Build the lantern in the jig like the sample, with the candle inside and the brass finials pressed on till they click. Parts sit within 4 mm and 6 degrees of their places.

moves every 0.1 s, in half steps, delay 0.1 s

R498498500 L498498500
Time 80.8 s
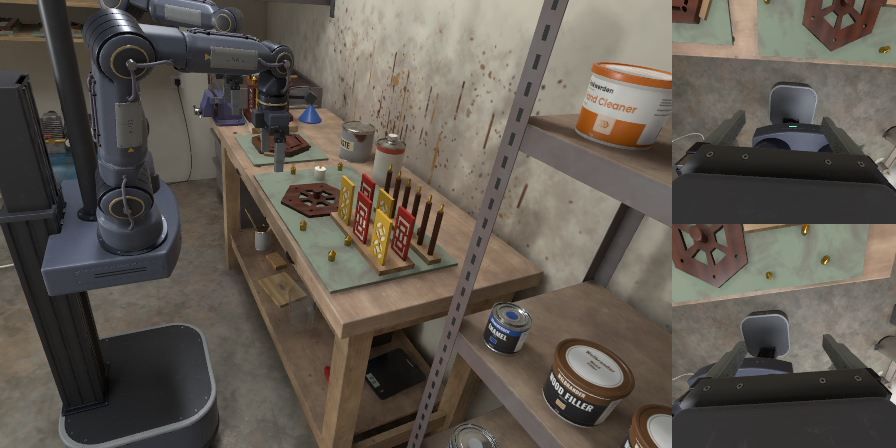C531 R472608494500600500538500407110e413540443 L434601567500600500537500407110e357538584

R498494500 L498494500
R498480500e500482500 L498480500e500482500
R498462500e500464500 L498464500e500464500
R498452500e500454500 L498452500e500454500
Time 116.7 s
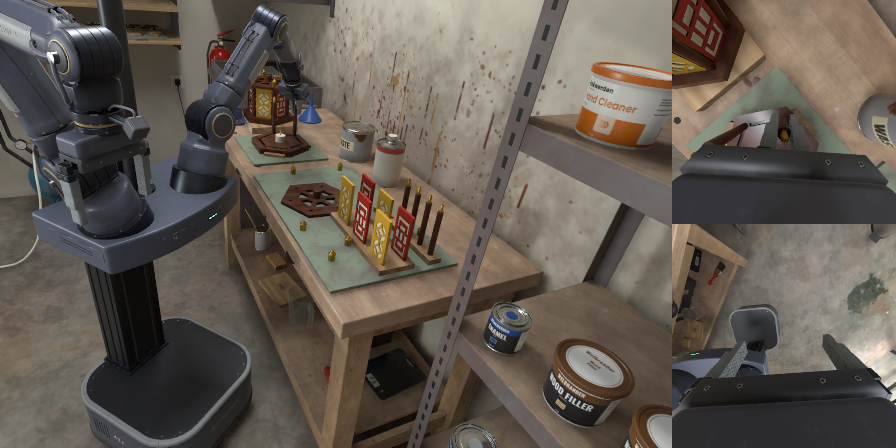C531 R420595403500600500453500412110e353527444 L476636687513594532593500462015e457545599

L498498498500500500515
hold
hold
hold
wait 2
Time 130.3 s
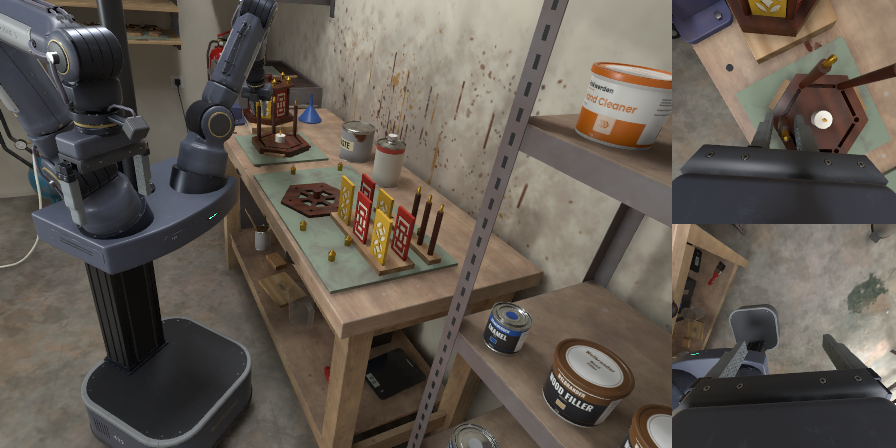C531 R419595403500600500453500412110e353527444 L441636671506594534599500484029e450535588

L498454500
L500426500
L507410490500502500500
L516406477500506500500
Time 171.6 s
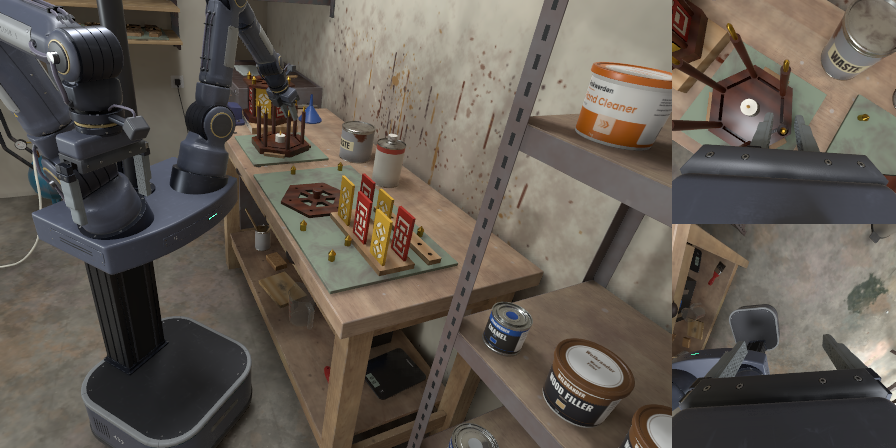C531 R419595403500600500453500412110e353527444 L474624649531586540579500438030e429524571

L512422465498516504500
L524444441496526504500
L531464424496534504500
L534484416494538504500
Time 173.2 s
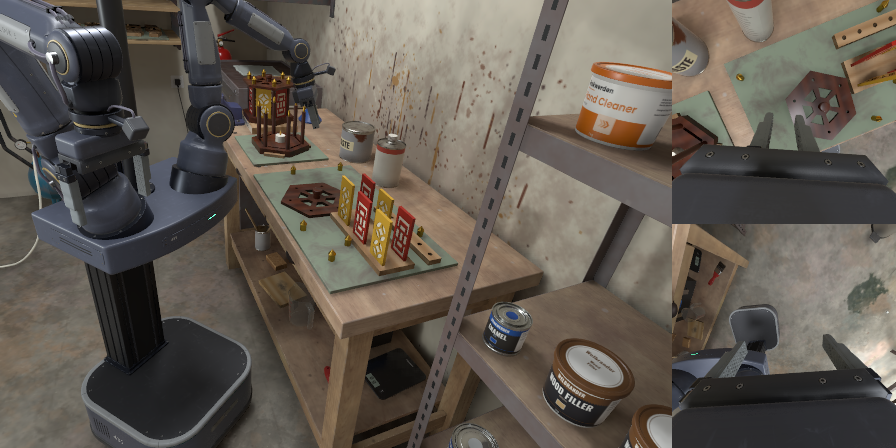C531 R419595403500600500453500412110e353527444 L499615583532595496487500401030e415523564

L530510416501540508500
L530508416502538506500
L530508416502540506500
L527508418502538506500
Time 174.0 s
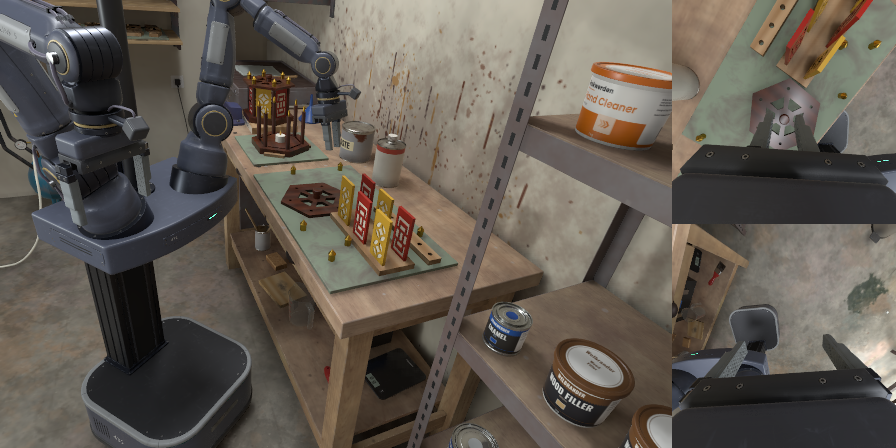C531 R420595403500600500453500412110e353527444 L513619548516598486435500424030e436527578

L527508420504540504500
L527508420504538504500
L529510420506538504500
L527516428506534502500e586540498
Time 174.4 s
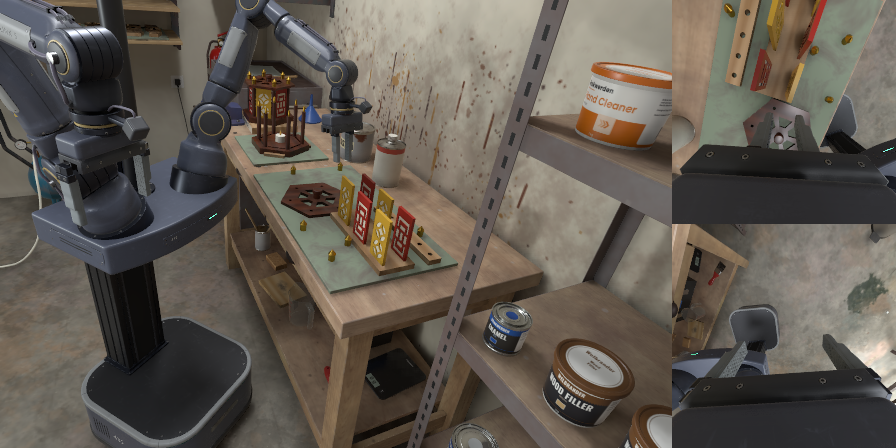C531 R420595403500600500453500412110e353527444 L519621531509599486416500445030e455534580

L522520437504530502500
L513522461502520500500
L505520480500510500500
L498512496
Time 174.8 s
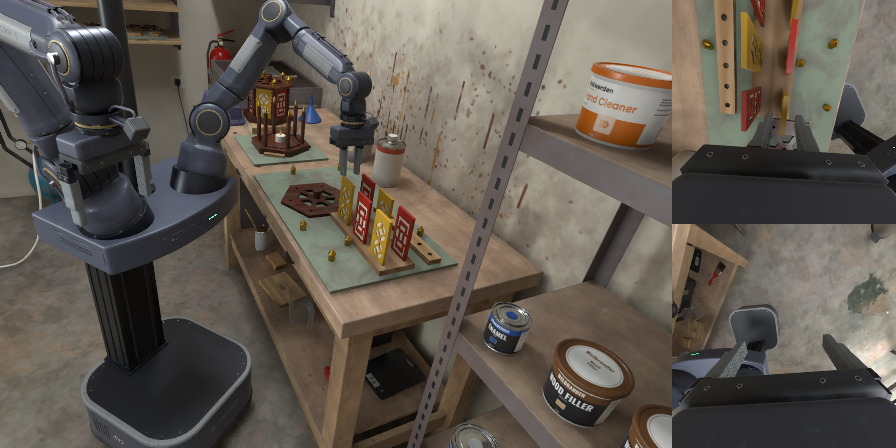C531 R420595403500600500453500412110e353527444 L523626521505599487409500459030e466540579

L498506500
hold
hold
hold
hold
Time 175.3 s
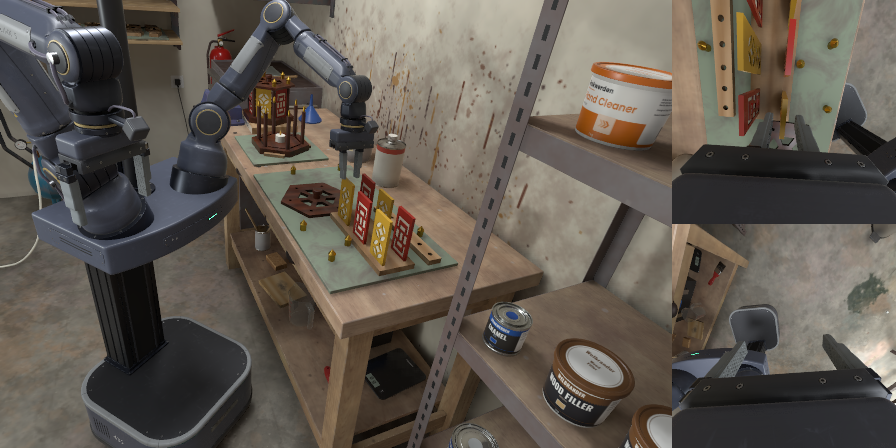C531 R420595403500600500453500412110e353527444 L523627521505599487409499459030e467540579

hold
L498498502
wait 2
L498510502
L498524502500502500500
L498542502
L498550502
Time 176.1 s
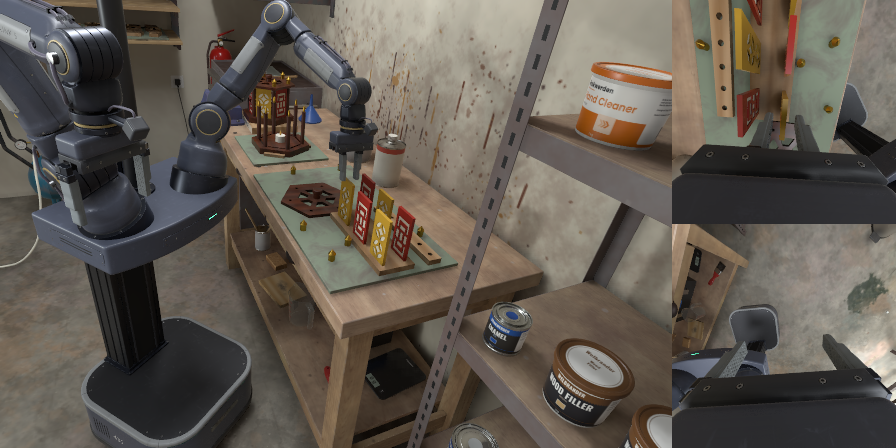C531 R420595403500600500453500412110e353527444 L523630521505599487408499460030e469542579

L498546502
L498532502
L498516500
hold
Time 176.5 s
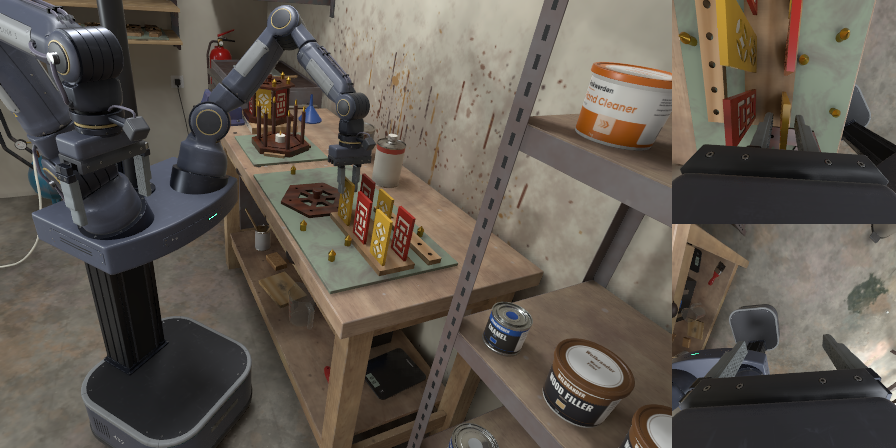C531 R420595403500600500453500412110e353527444 L523639522505599487408499460030e472544579

hold
L498498502500500500469
hold
hold
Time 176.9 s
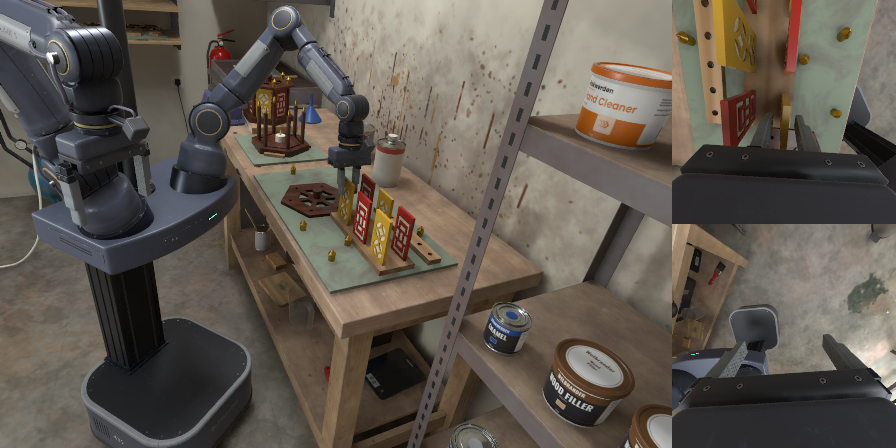C531 R420595403500600500453500412110e353527444 L523639521505599487408499460022e472544579

hold
hold
hold
L498496500
L498486500
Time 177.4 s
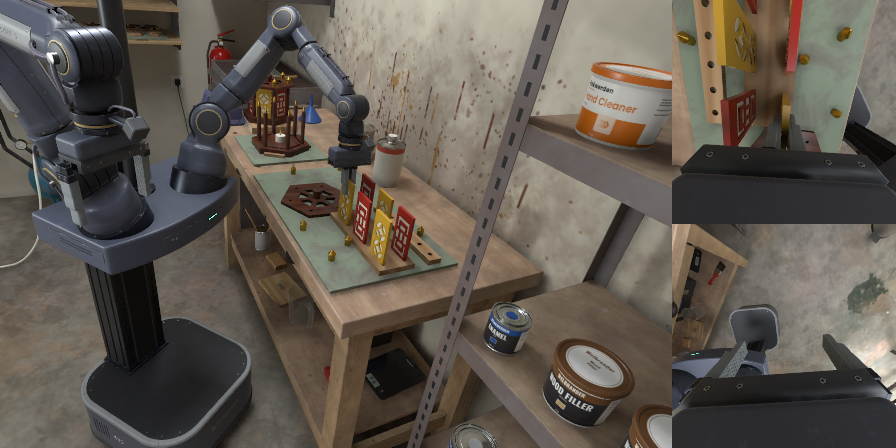C531 R420595403500600500453500412110e353527444 L523639521505599487408499460007e472544579

L498474500
L496458502
L493446508500498498500
L486434527500488498500
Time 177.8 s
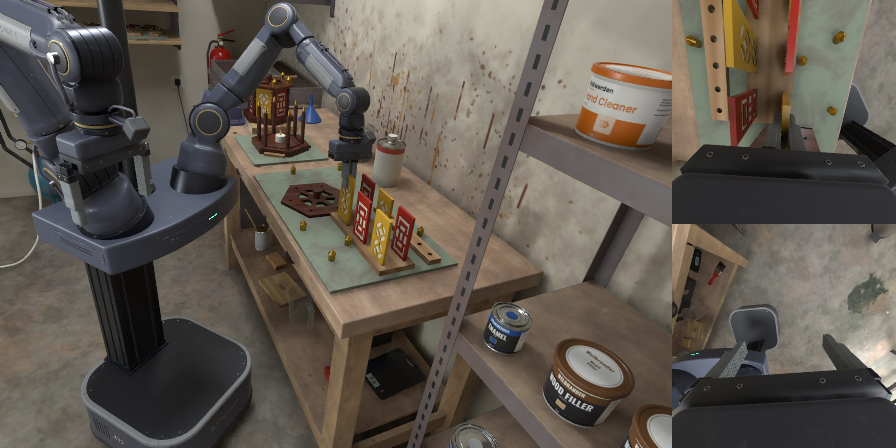C531 R420595403500600500453500412110e353527444 L522632522506599487409500459007e467541579

L477428551500480500500
L465432574500472500500
L456444589500466502500
L454458597502464502500
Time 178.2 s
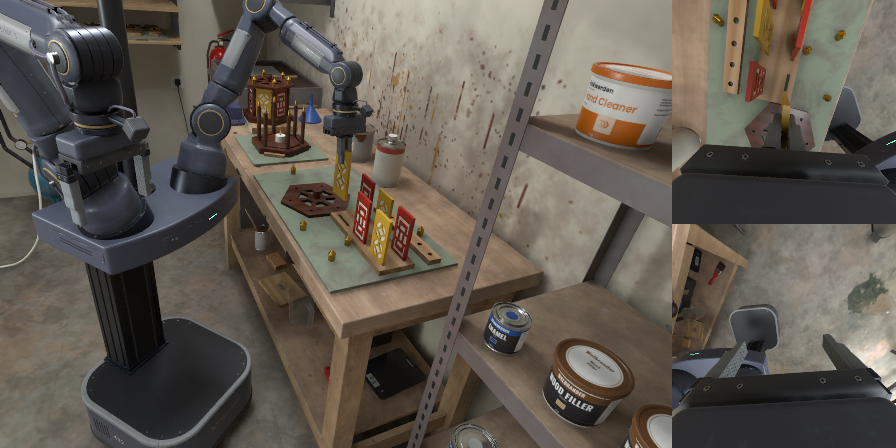C531 R419595403500600500453500412110e353527444 L516618536508599488418500443007e448532581

L453466599502462500500
L453470603500460500500
L451470605500460500500
L451470603500462500500
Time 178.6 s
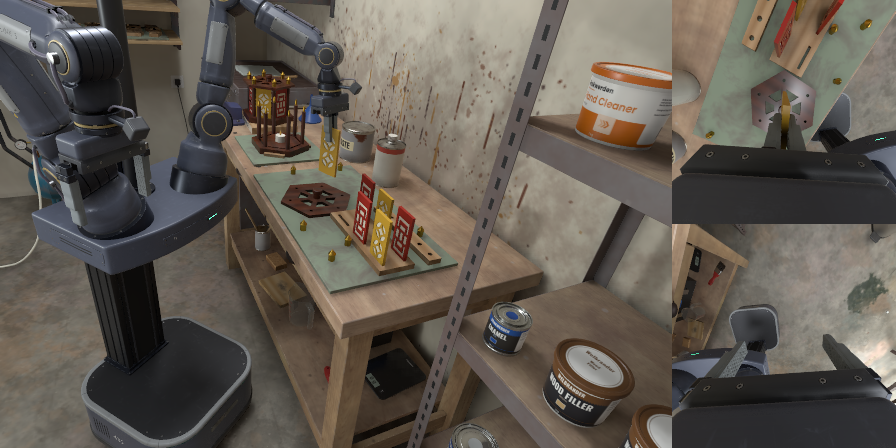C531 R420595403500600500453500412110e353527444 L506612557511599491438500422007e427525574

L451472601500462500500
L453472601502462502500e449492455
L451472601502462502500
L453472603500460500500
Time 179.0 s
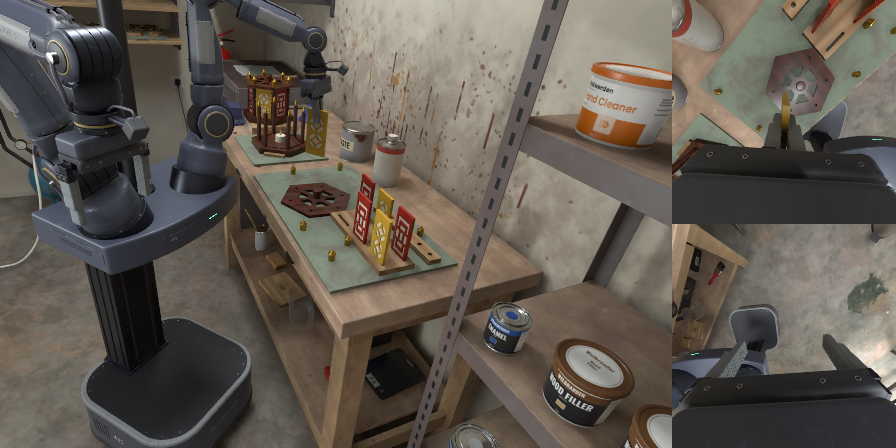C531 R419595403500600500453500412110e353527444 L496606578513599495462500408007e416523565

L453472603500460500500
L453472601502462500500
L451474603502462500500
L451476603500460500500
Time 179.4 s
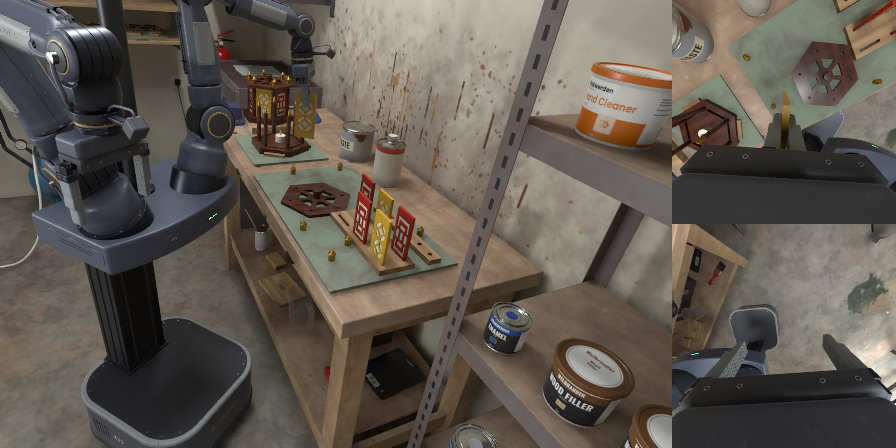C531 R419595403500600500453500412110e353527444 L486600600514599498489500401007e413523560

L451476605500460502500
L453478603500462502500
L451480605502460500500
L451482605502460500500
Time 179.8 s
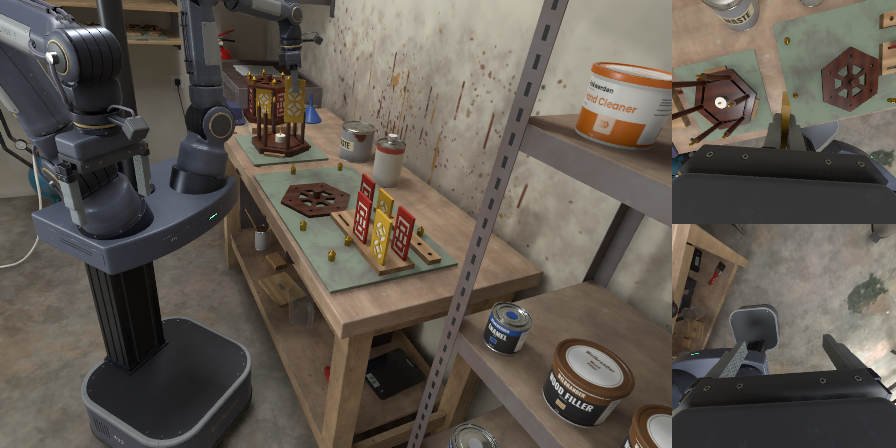C531 R419595403500600500453500412110e353527444 L475595622514599502519499402007e418523561

L451484601502462500500
L451486603500462500500
L451488605500462500500
L449490605500460500500
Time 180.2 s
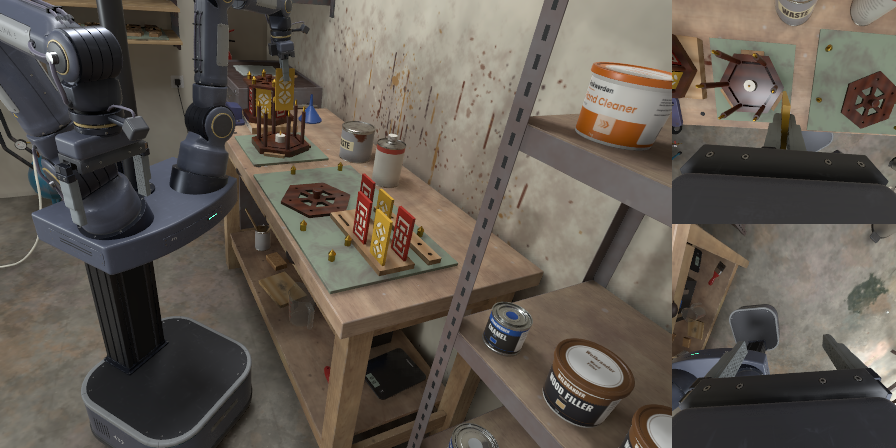C531 R419595403500600500453500412110e353527444 L465592643513599506545499411007e427524569

L449492603502462500500
L449494603502462500500
L451496601502462500500
L454498597502464500500
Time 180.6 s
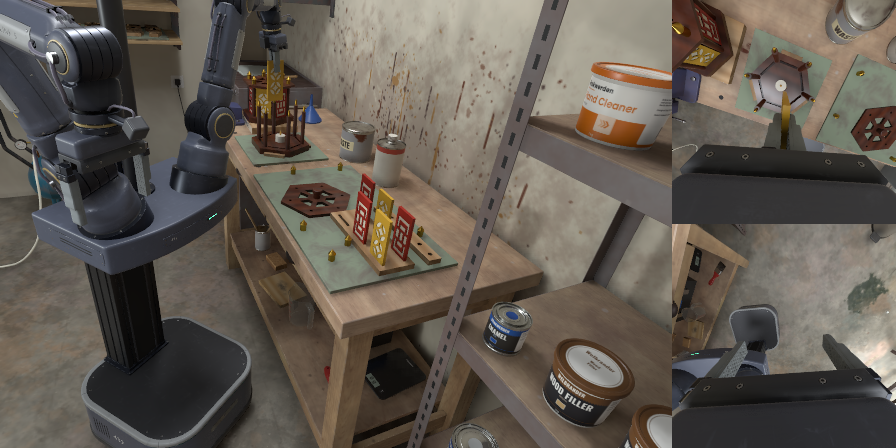C531 R419595403500600500453500412110e353527444 L454591665511599509568499427007e438529582

L458500583500468500500e527538572
L470502556500478500500
L482504533502486500500
L493502514
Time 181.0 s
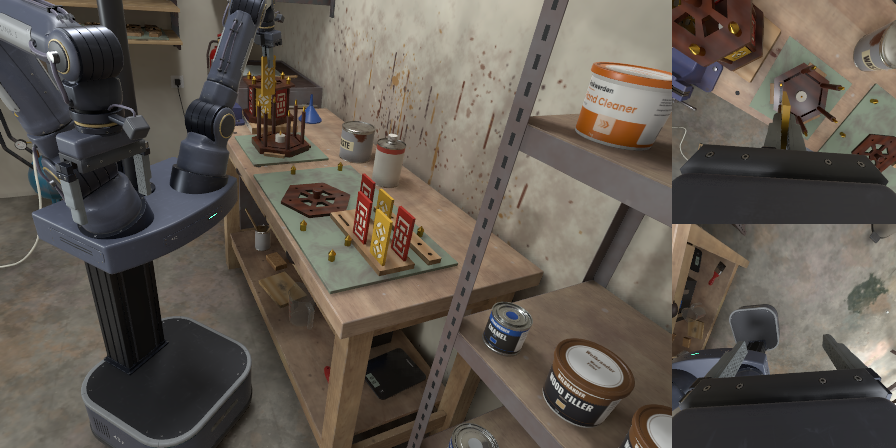C531 R419595403500600500453500412110e353527444 L448592678509599511580500440007e442536593

hold
L498498500500500500500
hold
hold
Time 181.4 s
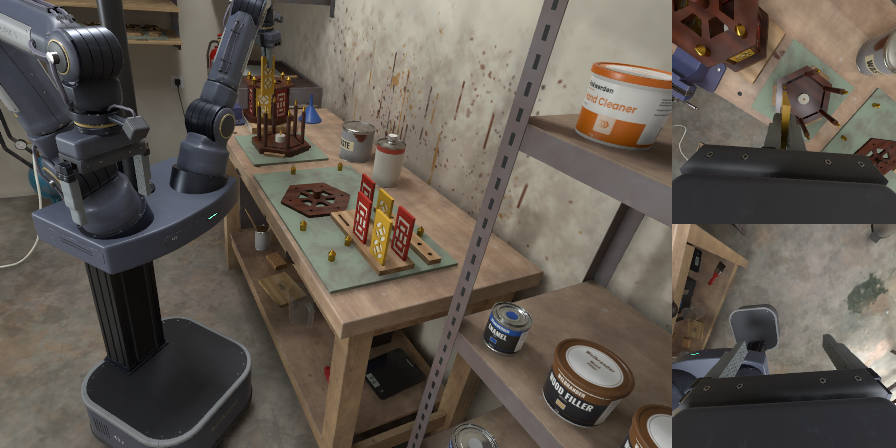C531 R419595403500600500453500412110e353527444 L447592679508599511581500441007e442536594

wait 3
L500498496
hold
hold
L500498498
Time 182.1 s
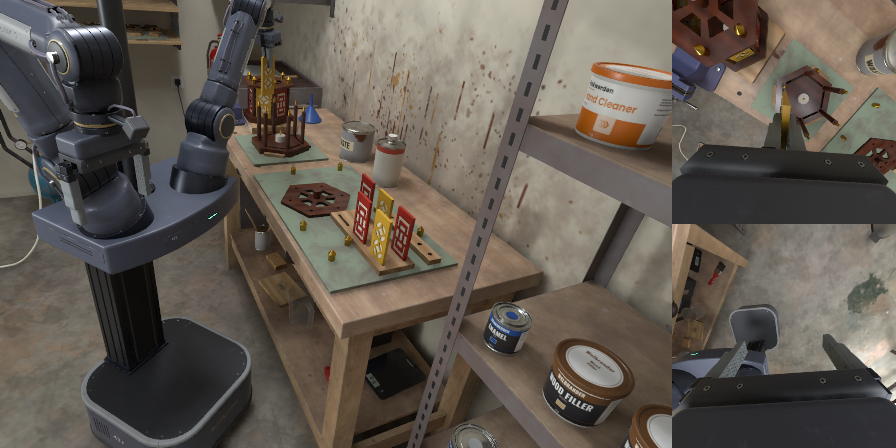C531 R419595403500600500453500412110e353527444 L448592679508599511580500441007e442536594

hold
L498502498
L496512498
L496528498
L498556498
L498580498
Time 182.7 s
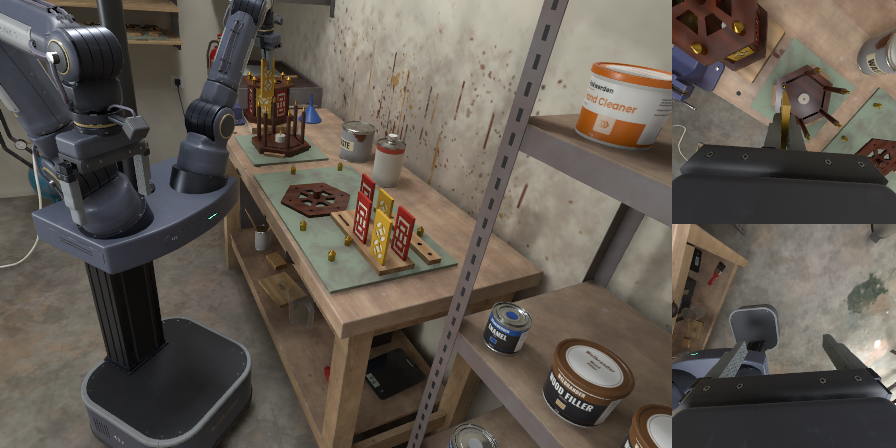C531 R419595403500600500453500412110e353527444 L447597678508599511580500441007e442536594

L500600498
L500608500
L498604500
L498594498
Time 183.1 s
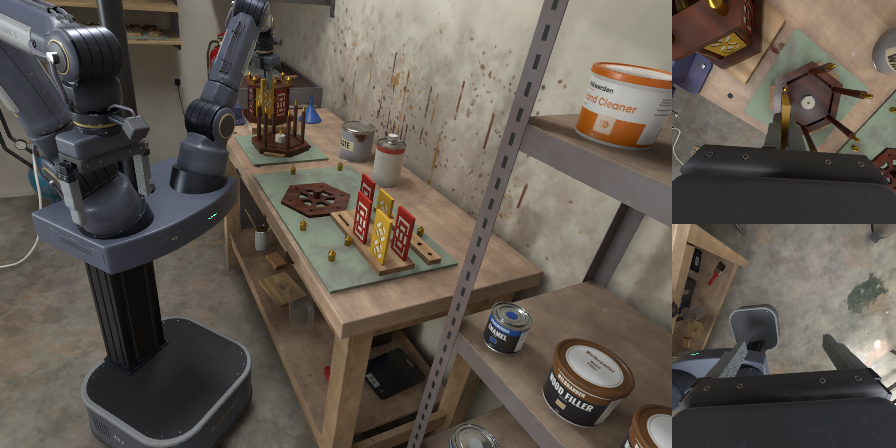C531 R419595403500600500453500412110e353527444 L447618678509599511580500441007e445539597

L498564498
L498538498
L498516500
hold
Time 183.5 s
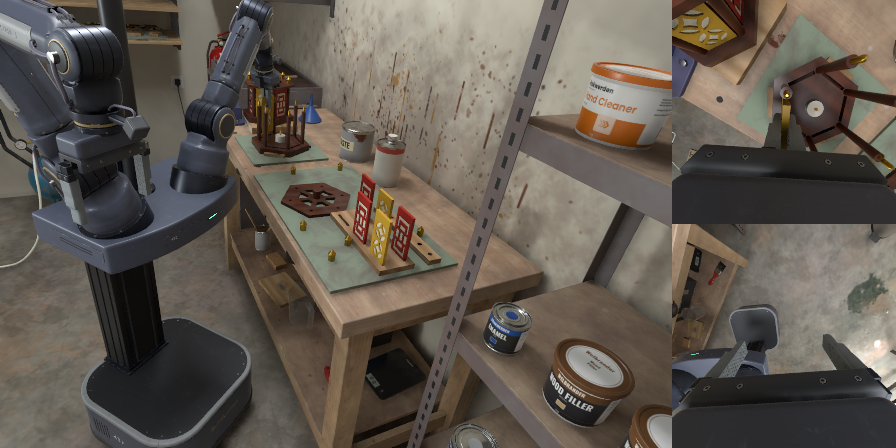C531 R419595403500600500453500412110e353527444 L447631678508599511580500440007e446541600

L498500500
L498498498
hold
hold
L498502498500498500500
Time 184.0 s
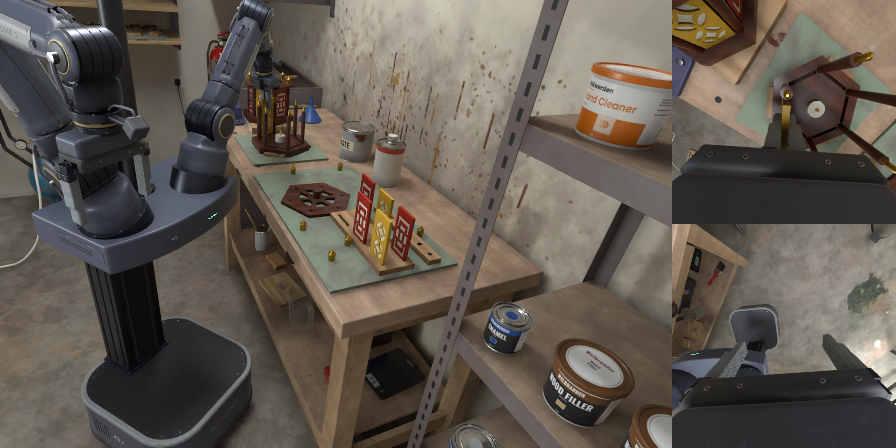C531 R419595403500600500453500412110e353527444 L447631678508599511580500441007e446541600

L498506498
L498510498
L500512498
L498516498
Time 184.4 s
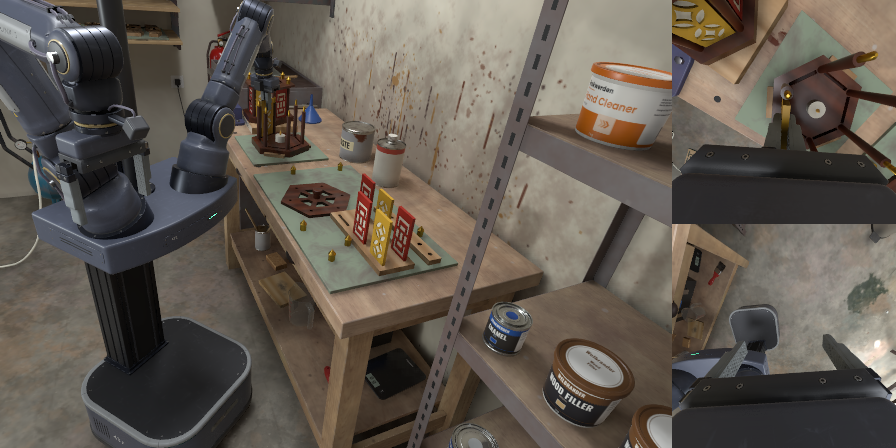C531 R419595403500600500453500412110e353527444 L447633678508599511581500441007e446542601

L498518500
L498518500
L500512498
L500506498
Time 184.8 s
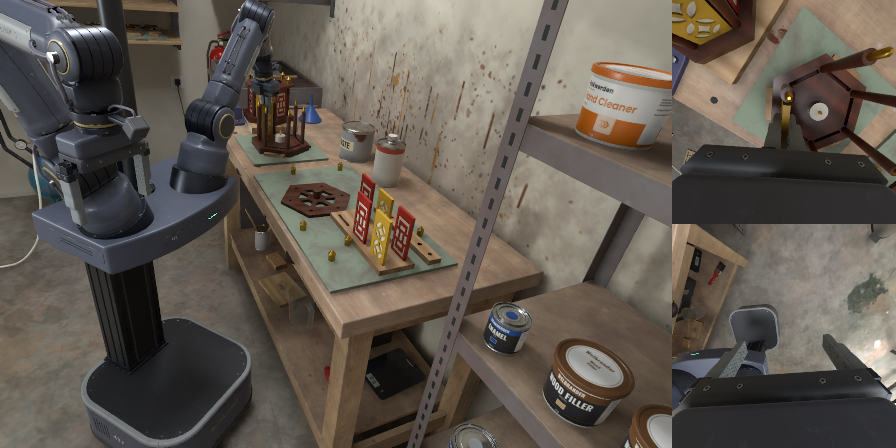C531 R419595403500600500453500412110e353527444 L447637678508599511581500441007e447543602

hold
hold
hold
L498498500500500500519
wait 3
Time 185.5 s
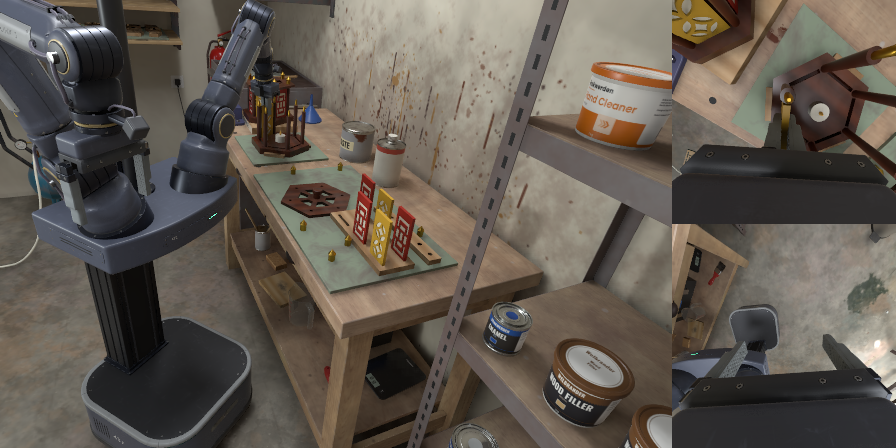C531 R419595403500600500453500412110e353527444 L447638678508599511581500441007e447543602

hold
hold
L500492498
L500478498
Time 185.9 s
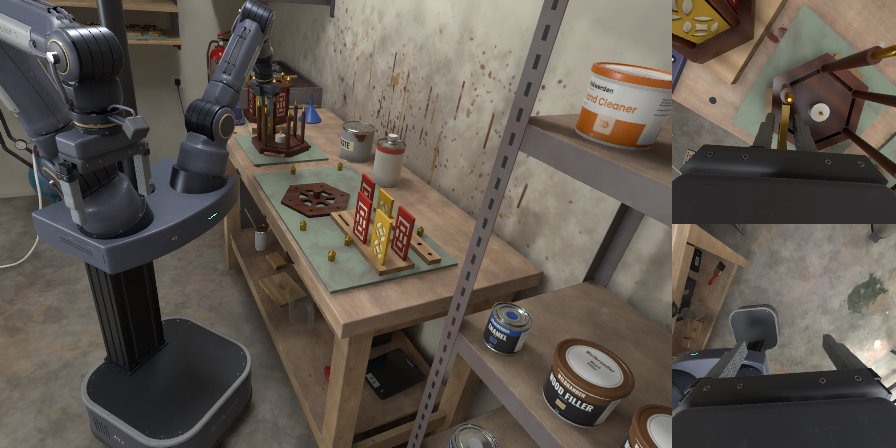C531 R419595403500600500453500412110e353527444 L447638678508599511581500441026e447543602

L500456496500502500500
L503434490500504500500
L514424473500510500504
L530432446500520500500
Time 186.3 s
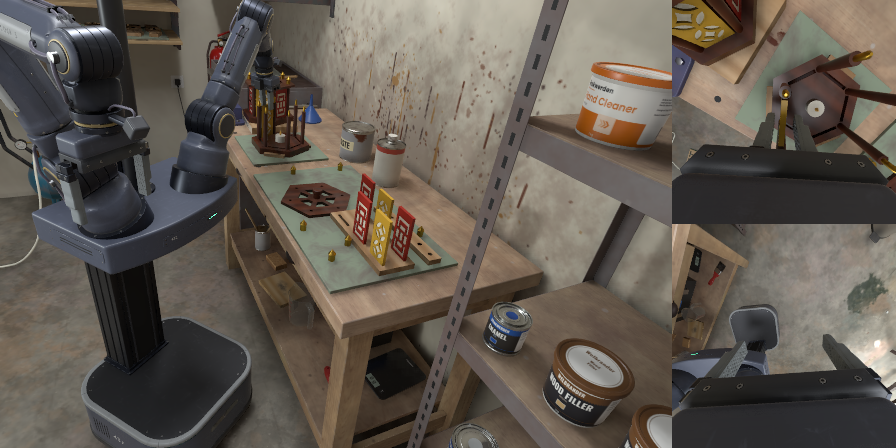C531 R419595403500600500453500412110e353527444 L448627677508599511580500440026e445538596

L545452423500530500500
L554472407500536500500
L556486403500538500500
L556494403498538500500
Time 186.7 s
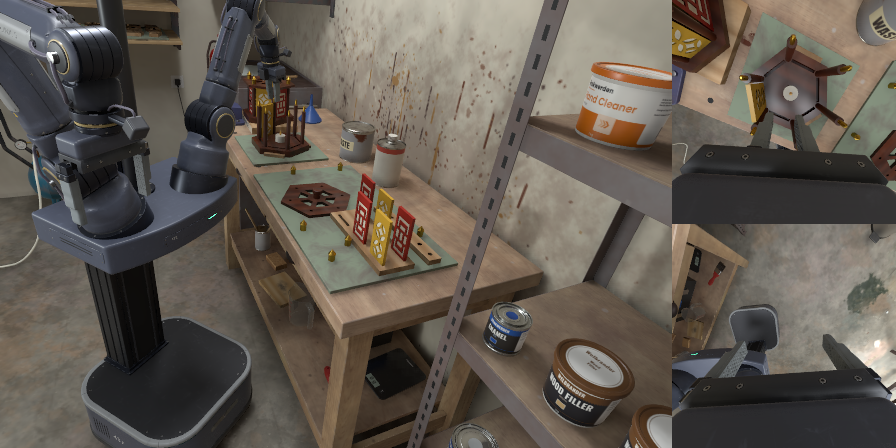C531 R419595403500600500453500412110e353527444 L458618661511599510564501423030e438529582

L557496402498538500500
L557496402498538500500
L556496403500538500500
L557498402500540500500
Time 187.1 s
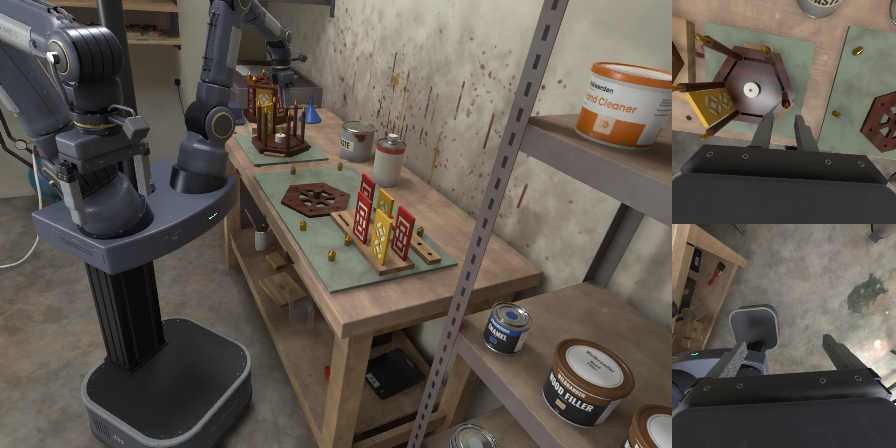C531 R419595403500600500453500412110e353527444 L470618640513599506540500409030e430525573

L557498400498540500500
L557498402498538500500
L559498402498540500500
L556498403500538500500
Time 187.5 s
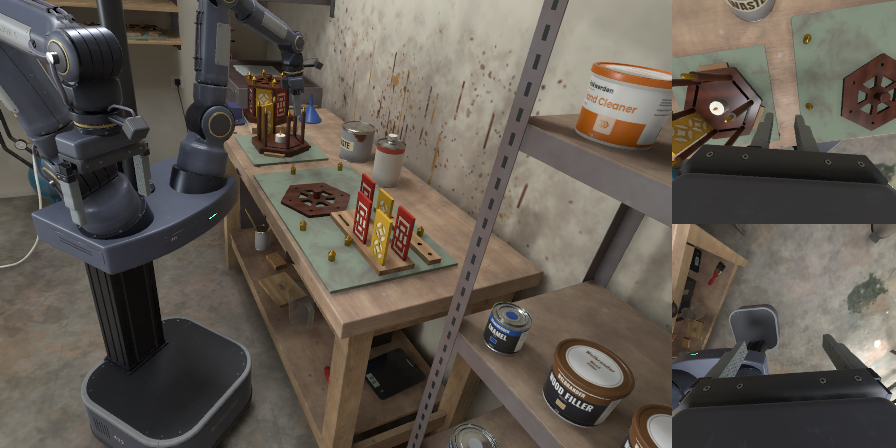C531 R419595403500600500453500412110e353527444 L483617619514599502513500401030e424524570

L557500402500538500500
L556500403498538500500
L557500402498540500500
L556498403498540500500
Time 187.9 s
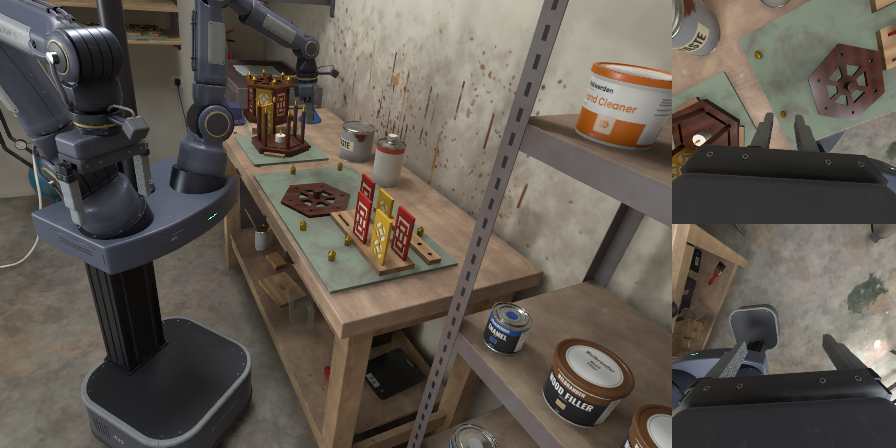C531 R419595403500600500453500412110e353527444 L495617599513599498484500401030e424524572

L556498403500538500500
L557500402500538498500
L555500401498540498500
L554498403498538500500
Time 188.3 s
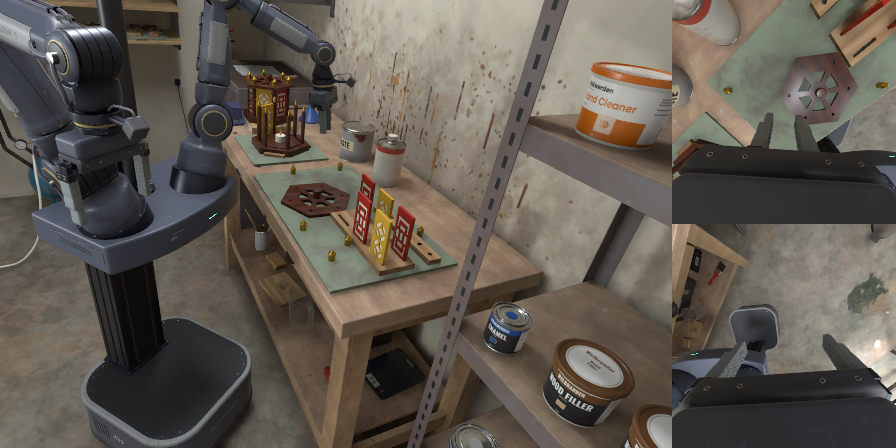C531 R420595403500600500453500412110e353527444 L508617578512599495457501410030e431526576

L557498402498538500500
L557500402500540500500
L554500405500538500500e575526513
L554498403500538500500e580532509
